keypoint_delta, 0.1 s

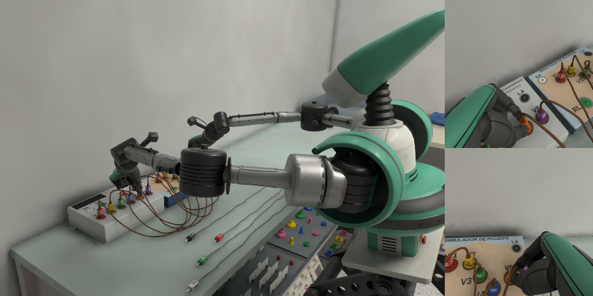R -118 527 1290, -34 93 -16, -41 0 91, 0, tips 15 37 125, 16 54 126, 6 44 69, -10 40 61, -21 39 56. L -262 526 1057, 29 93 24, 71 -4 -70, 0, tips 14 -37 125, 17 -58 126, 6 -45 62, -11 -43 56, -22 -41 51. Base. Camera 1419, 1 34 94, 100 -2 0

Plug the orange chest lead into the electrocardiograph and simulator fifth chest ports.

R499501500500501500500501500t501511497i502488496m500500497r500501498l500501499 L499506500502500498502501498t506467484i506532482m500501500r501500500l500500501 B500500500
